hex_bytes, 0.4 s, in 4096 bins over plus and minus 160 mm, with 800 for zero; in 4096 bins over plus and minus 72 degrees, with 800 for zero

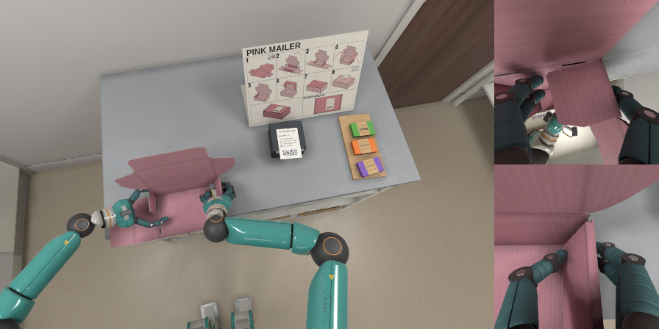R -92 957 222, -7 76 65, 97 -9 22, 27, tips 0 -21 144, 12 23 146, -12 23 145. L -292 954 170, 78 52 36, -28 -24 93, 95, tips 0 56 145, 12 -56 147, -12 -55 147. Base. Camera 1852, 1 95 31, 100 -1 0

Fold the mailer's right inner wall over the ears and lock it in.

7FF8068027F4806802F3280084C7F08007BA7F28007BE7F68008008008008008003B2800800800800800800800800800800800800
